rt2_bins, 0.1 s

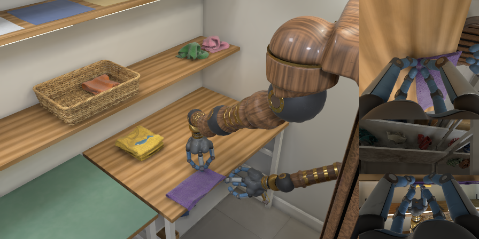R 479 -118 15, 87 12 -47, 23 75 62, 38, tips 0 -29 179, 29 0 179, 0 29 179, -29 0 179. L 658 -104 23, -14 0 -99, -70 -70 10, 20, tips 0 19 179, 19 -1 180, 0 -21 179, -20 -1 180. Base. Camera -210 918 1196, 59 -59 -55, -72 -69 -3

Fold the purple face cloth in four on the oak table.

0 128 128 128 128 128 128 206 128 128 128 128 128 128 128 128 128 128 128 128 127 128 128 128 128 128 253 128 127 128 127 128 128 128 129 128 128 128 128 128 128 128
